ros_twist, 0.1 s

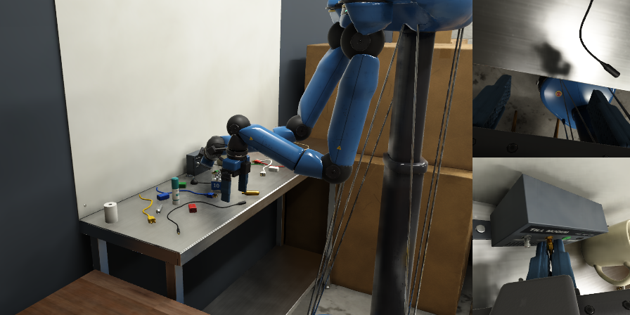R 608 -301 51, 33 -78 -53, -29 -62 73, 8. L 438 120 81, 7 -3 -100, -42 -91 0, 94. Base. Camera 277 1482 606, 11 -95 -28, -99 -11 0

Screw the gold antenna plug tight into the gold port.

right_twist: {linear: {x: -0.005, y: 0.001, z: -0.004}, angular: {x: 1.34, y: -0.61, z: -0.02}}
right_gripper: {position: 0.000}
left_twist: {linear: {x: 0.000, y: 0.000, z: 0.000}, angular: {x: 0.00, y: 0.00, z: 0.00}}
left_gripper: {position: 0.094}
cmd_vel: {linear: {x: 0.000, y: 0.000}, angular: {z: 0.00}}
